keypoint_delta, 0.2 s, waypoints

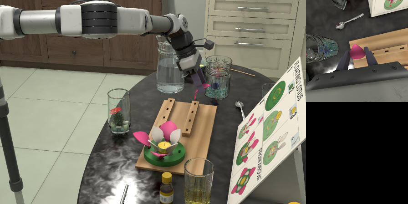R 166 645 1292, 42 90 -10, -23 0 -97, 44. Camera 742, 0 48 88, 100 0 0

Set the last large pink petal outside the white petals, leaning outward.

R493490467500499496502500504
